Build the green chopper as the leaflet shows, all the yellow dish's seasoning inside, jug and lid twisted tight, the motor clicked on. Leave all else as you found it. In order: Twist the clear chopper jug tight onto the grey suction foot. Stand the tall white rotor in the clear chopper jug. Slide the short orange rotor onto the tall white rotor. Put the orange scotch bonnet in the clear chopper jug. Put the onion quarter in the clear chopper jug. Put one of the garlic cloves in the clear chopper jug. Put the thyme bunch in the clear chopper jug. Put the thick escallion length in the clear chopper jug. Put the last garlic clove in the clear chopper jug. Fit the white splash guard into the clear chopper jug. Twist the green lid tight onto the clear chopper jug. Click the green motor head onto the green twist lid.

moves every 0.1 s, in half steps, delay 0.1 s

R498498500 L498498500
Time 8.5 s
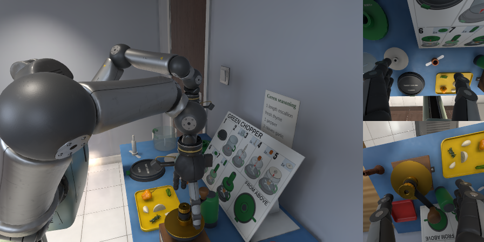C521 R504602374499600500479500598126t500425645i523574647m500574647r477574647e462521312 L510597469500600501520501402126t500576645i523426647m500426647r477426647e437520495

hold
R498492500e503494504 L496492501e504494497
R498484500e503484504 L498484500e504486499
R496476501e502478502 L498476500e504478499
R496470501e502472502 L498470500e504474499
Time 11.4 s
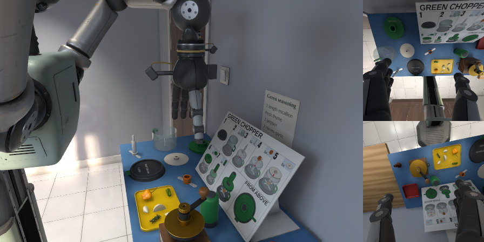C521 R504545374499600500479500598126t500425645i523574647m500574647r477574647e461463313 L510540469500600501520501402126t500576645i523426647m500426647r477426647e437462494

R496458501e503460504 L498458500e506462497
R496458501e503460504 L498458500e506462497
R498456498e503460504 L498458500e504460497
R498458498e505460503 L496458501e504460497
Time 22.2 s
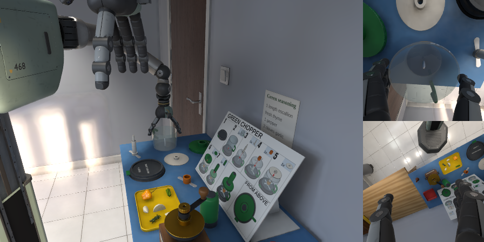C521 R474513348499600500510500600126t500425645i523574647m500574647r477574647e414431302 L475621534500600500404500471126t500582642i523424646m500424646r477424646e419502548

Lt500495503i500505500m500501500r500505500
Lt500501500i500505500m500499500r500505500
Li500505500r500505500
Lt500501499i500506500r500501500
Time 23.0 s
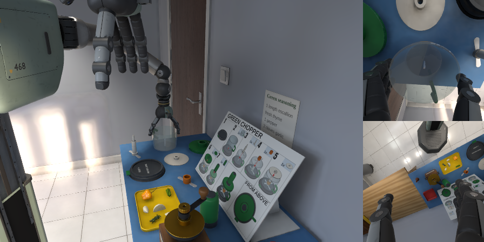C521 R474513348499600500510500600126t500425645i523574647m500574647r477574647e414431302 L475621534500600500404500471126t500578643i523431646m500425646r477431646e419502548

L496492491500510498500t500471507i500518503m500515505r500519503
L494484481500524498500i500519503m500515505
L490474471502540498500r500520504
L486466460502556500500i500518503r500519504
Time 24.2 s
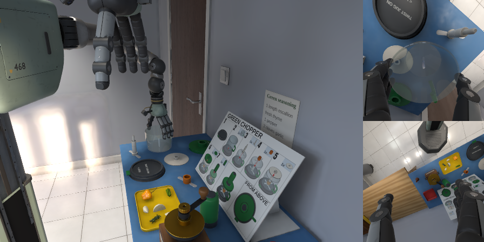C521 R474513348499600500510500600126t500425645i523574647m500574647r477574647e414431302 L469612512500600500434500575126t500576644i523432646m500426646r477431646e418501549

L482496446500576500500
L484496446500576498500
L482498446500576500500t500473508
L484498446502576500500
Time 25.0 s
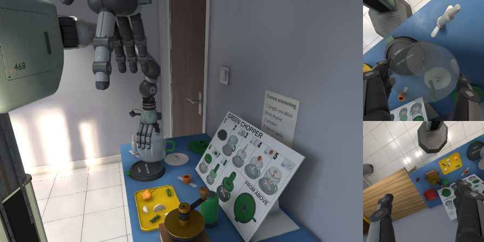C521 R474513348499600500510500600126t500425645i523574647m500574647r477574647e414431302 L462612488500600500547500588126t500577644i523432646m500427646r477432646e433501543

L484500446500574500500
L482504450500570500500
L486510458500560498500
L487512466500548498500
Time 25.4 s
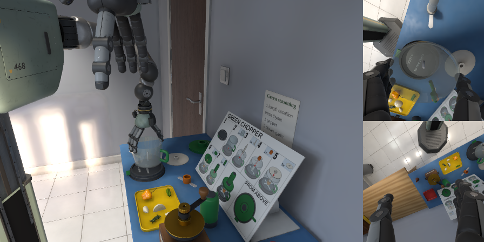C521 R474513348499600500510500600126t500425645i523574647m500574647r477574647e414431302 L460613477499600500586501552126t500577644i523432646m500427646r477432646e442503537

L490510478500530500500
L494504489500516500500
L497500496
L498498498
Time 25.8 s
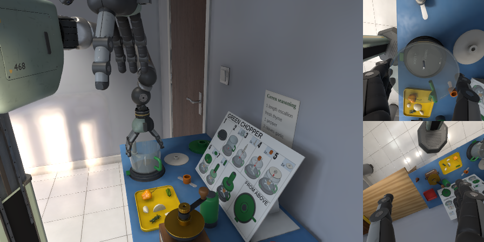C521 R474513348499600500510500600126t500425645i523574647m500574647r477574647e414431302 L458615473500600500594500533126t500577644i523432646m500427646r477432646e445504535

hold
L498498498500500500500
L500498500
L502498500
L502498500
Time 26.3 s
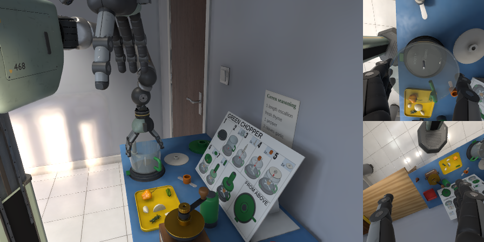C521 R474513348499600500510500600126t500425645i523574647m500574647r477574647e414431302 L459615473499600500594501533126t500577644i523432646m500427646r477432646e445504535

L502500500
L502504500t500473507m500513504
L500508498
L498508498
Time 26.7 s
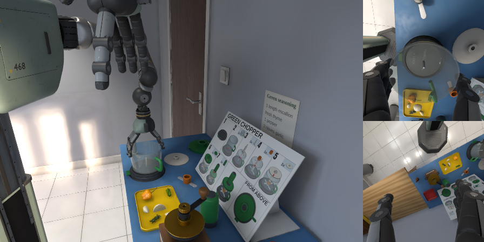C521 R474513348499600500510500600126t500425645i523574647m500574647r477574647e414431302 L459616473499600500594501533126t500577644i523432646m500427646r477432646e446505534

L498506498
L498506498
L500504498
L498498498
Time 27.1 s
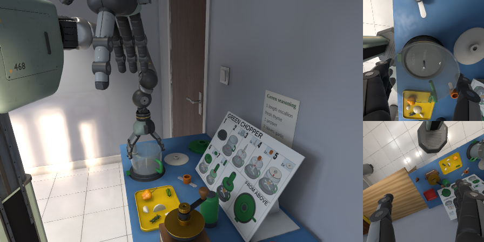C521 R474513348499600500510500600126t500425645i523574647m500574647r477574647e414431302 L459618473500600500594500533126t500577644i523433646m500427646r477432646e446505534

hold
hold
hold
hold
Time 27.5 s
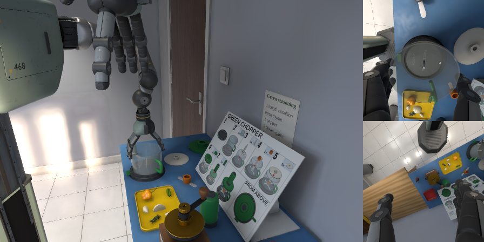C521 R474513348499600500510500600126t500425645i523574647m500574647r477574647e414431302 L459618473500600500594500533126t500577644i523433646m500427646r477432646e446505534

hold
L500498500500510500500
L500498500500522500500
L500498498500530500500
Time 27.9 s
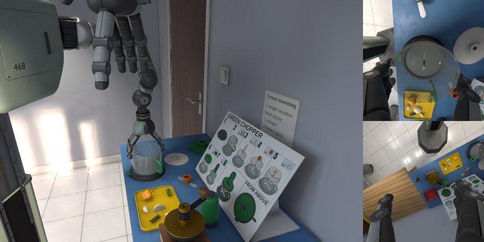C521 R474513348499600500510500600126t500425645i523574647m500574647r477574647e414431302 L459618473500600500595500530126t500577644i523433646m500427646r477432646e446505534

L500498498500536500500
L500498498500536500500i500518503m500512504
L498498498500534500500
L498500498500530500500
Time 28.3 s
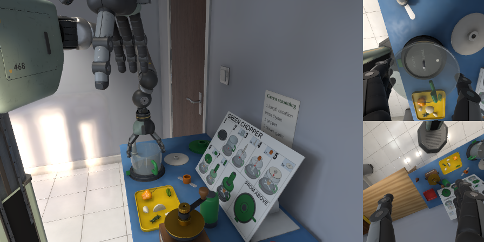C521 R474513348499600500510500600126t500425645i523574647m500574647r477574647e414431302 L459618473500600500600500504126t500577644i523433646m500427646r477432646e446505534

L498500498500526500500
L498500498500522500500
L498500498500518500500
L498500498500514500500
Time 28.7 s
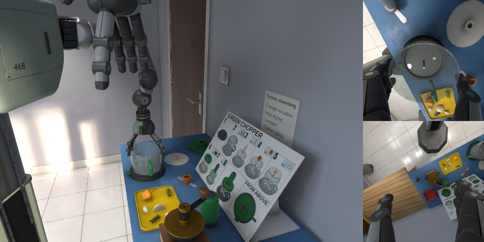C521 R474513348499600500510500600126t500425645i523574647m500574647r477574647e414431302 L459618473500600500599500489126t500577644i523433646m500427646r477432646e446505534

L498500498500512500500
L498500498500510500500
L498500498500508500500
L498498498500500500500
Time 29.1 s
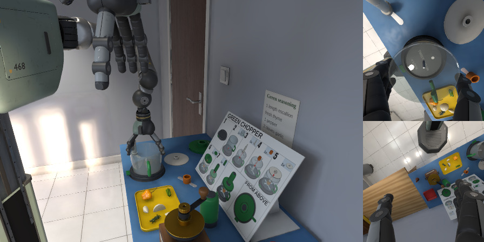C521 R474513348499600500510500600126t500425645i523574647m500574647r477574647e414431302 L459618473500600500598500483126t500577644i523432646m500427646r477432646e446505534

hold
hold
Lt500475507r500519503
hold
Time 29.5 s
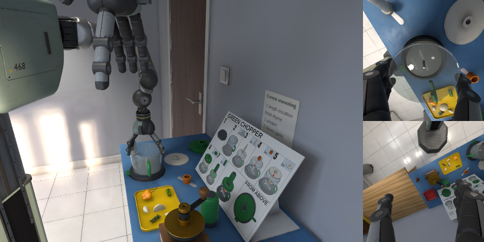C521 R474513348499600500510500600126t500425645i523574647m500574647r477574647e414431302 L459618473500600500599500484126t500577643i523433646m500427646r477432646e446505534

Lt500479507i500516504m500510504r500516504
Lt500491504i500506502m500504502r500506502
L498496498t500499500i500499500m500499500r500499500
Lt500500501
Lt500500501i500499500r500499500
Lt500500501i500499500m500499500r500499500
Lt500500499i500498500m500498499r500498500
L498492498t500503498i500494500m500495497r500493499
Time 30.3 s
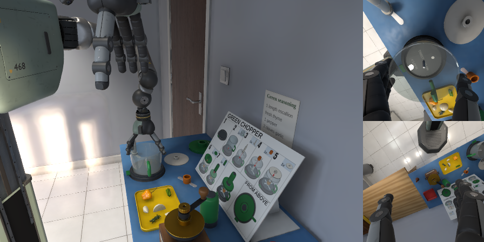C521 R474513348499600500510500600126t500425645i523574647m500574647r477574647e414431302 L459617473500600500599500483126t500581643i523430646m500424646r477429646e446505534

L498484500t500502497i500492498m500495497r500492498
L498472500t500502498m500497498r500494498
L498462500t500499500m500501500r500498499
L496466501t500498502m500502501
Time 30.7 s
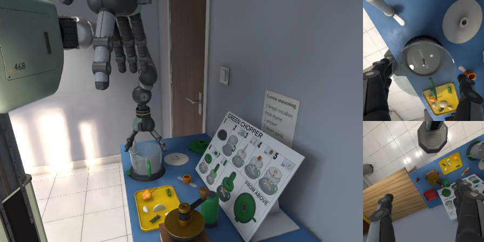C521 R474513348499600500510500600126t500425645i523574647m500574647r477574647e414431302 L459612473500600500598500482126t500582641i523422644m500420643r477422644e445502535

L498476498
L498486498
hold
hold
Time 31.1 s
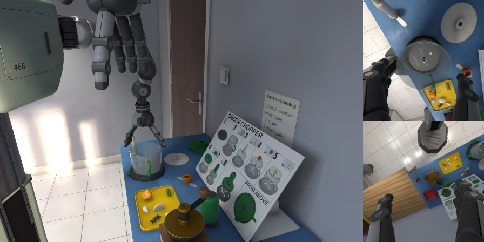C521 R474513348499600500510500600126t500425645i523574647m500574647r477574647e414431302 L459609473500600500598500483126t500581642i523422644m500422644r477422644e444501536

Lt500499500
hold
hold
L498500500
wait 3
Li500497499r500497499
Lt500499501i500491496m500502501r500490495
Lt500497502i500482490m500503502r500485492
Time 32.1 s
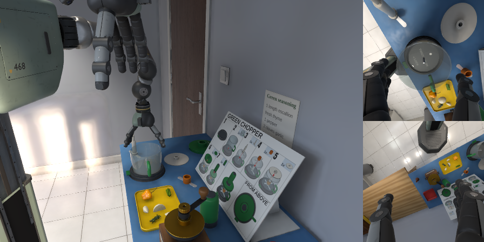C521 R474513348499600500510500600126t500425645i523574647m500574647r477574647e414431302 L459609474500600500598500483126t500579643i523421644m500422644r477421644e444501536

Lt500496502i500480488m500504502r500482489
Li500484489r500486491
Li500491493r500490492
Lr500494495
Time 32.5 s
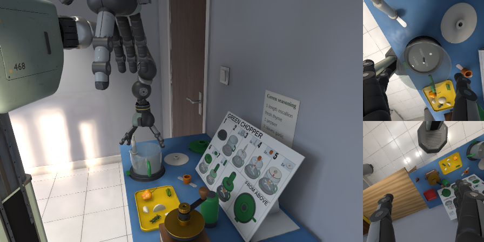C521 R474513348499600500510500600126t500425645i523574647m500574647r477574647e414431302 L459609474500600500598500483126t500576644i523400631m500425646r477401633e444501536

hold
Lt500499500m500502500
L496498501t500495500m500506500
L493498505t500492500m500509500
L490496512t500490500m500510500
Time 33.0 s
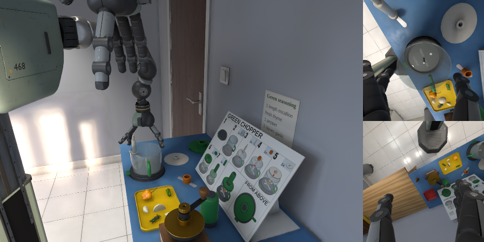C521 R474513348499600500510500600126t500425645i523574647m500574647r477574647e414431302 L459609474500600500598500483122t500571645i523398629m500432647r477399631e443501536

L487496517t500489500m500510500
L484494525t500491500m500510500
L482494532t500492500m500511500
L477494537t500494500m500512500
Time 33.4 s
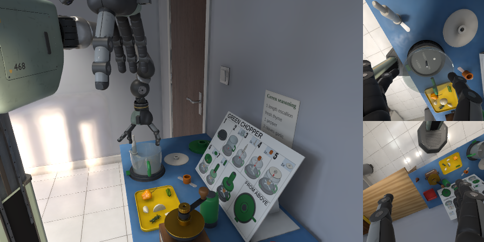C521 R474513348499600500510500600126t500425645i523574647m500574647r477574647e414431302 L457608478500600500598500483101t500561645i523398629m500442646r477399631e439501539

L475494541500500498500t500494499m500512500
L474494546t500493499m500512500
L474496544t500492499m500512500
L475498541t500492500m500512500
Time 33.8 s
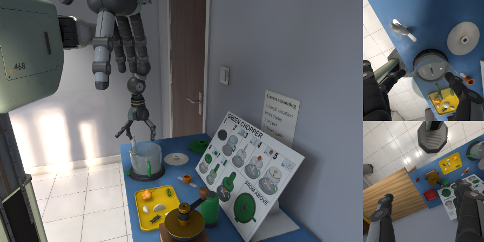C521 R474513348499600500510500600126t500425645i523574647m500574647r477574647e414431302 L451607489500600500598500483078t500553645i523398629m500458646r477399631e422501547

L476500543t500491500m500512500
L474502544t500491500m500512500
L474502544t500490500m500505500
L474502544t500491500m500505500
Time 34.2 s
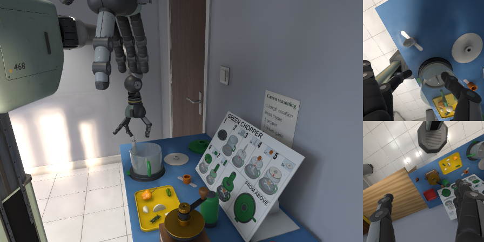C521 R474513348499600500510500600126t500425645i523574647m500574647r477574647e415431302 L446608497500600499598500483058t500545645i523398629m500469647r477399631e411501551

L474504544502500500500t500490500m500504500
L475504541t500489500
L478502535t500489500m500502500
L483502528t500497500m500506499r500499499
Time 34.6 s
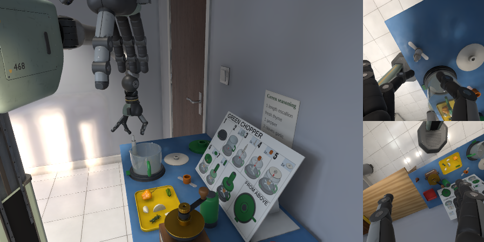C521 R474513348499600500510500600126t500425645i523574647m500574647r477574647e415431302 L441609507500600500598500483042t500533645i523398629m500474647r477399631e395501553

L486502523m500500501r500498498
L489500516t500498500m500499500
L492500510m500500499r500498498
Lt500494499i500501501m500506498r500500499
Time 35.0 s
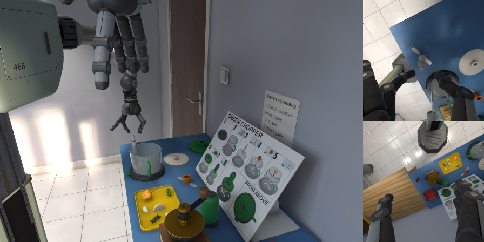C521 R474513348499600500510500600126t500425645i523574647m500574647r477574647e415431302 L439609511500600500598500483040t500532645i523398629m500475647r477399631e390501553

L496498499t500498500i500500499m500499500r500498498
Lt500498500m500500501
Lm500496501
hold
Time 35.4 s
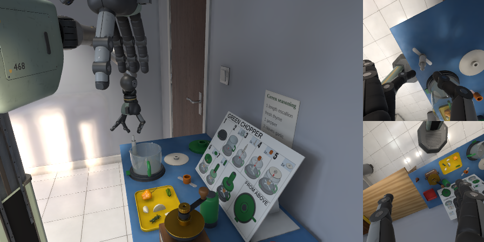C521 R474513348499600500510500600126t500425645i523574647m500574647r477574647e415431302 L439609511500600500598500483035t500529645i523400632m500476646r477401632e389501553

Li500498498r500496496
L498500498
L498508498i500498498r500497497
L496520499i500495496
L496536499r500498498
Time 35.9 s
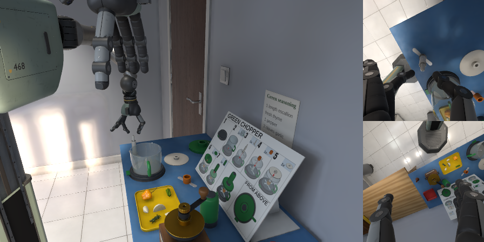C521 R474513348499600500510500600126t500425645i523574647m500574647r477574647e415431302 L438611511500600500598500483037t500528645i523403634m500474647r477401632e390501553

L496546499
L496550499
L496546499t500497500m500503500r500496496
L498534498t500494500m500506500
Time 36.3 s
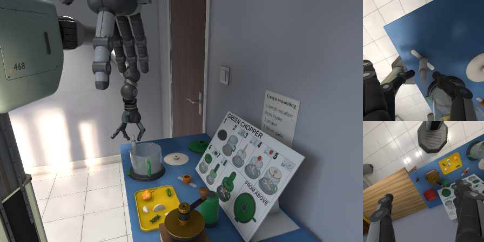C521 R474513348499600500510500600126t500425645i523574647m500574647r477574647e415431302 L438622512500600500598500483036t500528645i523399630m500474647r477402633e398502553

L498518498t500491500m500509500
Lt500489500m500511500
Lt500497499i500499499m500504499r500496496
L498498498498500500500t500499500m500501500
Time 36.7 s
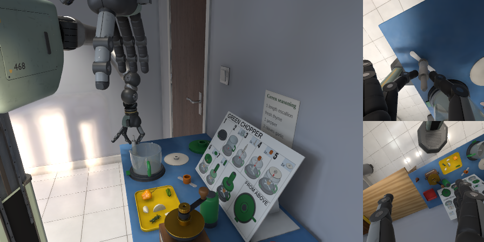C521 R474513348499600500510500600126t500425645i523574647m500574647r477574647e415431302 L438625512500600500598500483019t500520645i523398630m500483647r477402633e400502552

Lt500498499m500504498
Lt500494498i500502501m500510497r500498499
L498494498t500493498i500506505m500511497r500502502
L498486498i500508506r500505504
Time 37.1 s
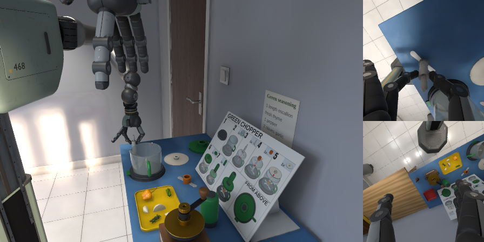C521 R474513348499600500510500600126t500425645i523574647m500574647r477574647e415431302 L438625512500600500598500483018t500519645i523403634m500484646r477402633e399502552

L497470496i500506505m500509497r500507505
L497450496i500504503r500507505
L498430498
L499414494i500501501r500506504
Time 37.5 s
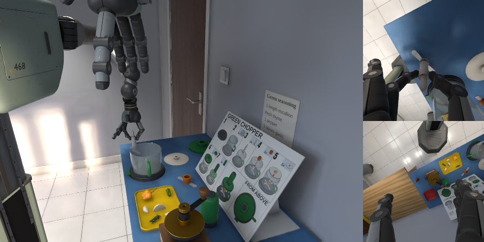C521 R474513348499600500510500600126t500425645i523574647m500574647r477574647e415431302 L438615511500600499598500483017t500519644i523410639m500484646r477409639e392500553

L505406483
L518404464
L530416443
L542436421
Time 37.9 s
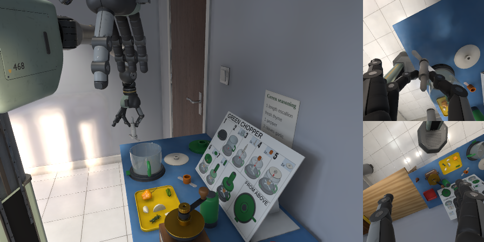C521 R473513348499600500510500600126t500425645i523574647m500574647r477574647e415431302 L442596505500600499599499483017t500519644i523411640m500484646r477414642e393499553

L551458405
L552488400
L550508401
L544520412
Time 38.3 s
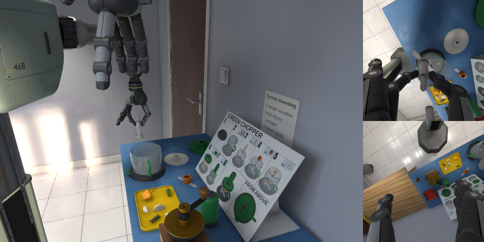C521 R474513348499600500510500600126t500425645i523574647m500574647r477574647e415431302 L453592484500600500598500483017t500519644i523411640m500484646r477414642e423500547

L533522429e604498448
L521516451e570492460
L512506475
L502502489
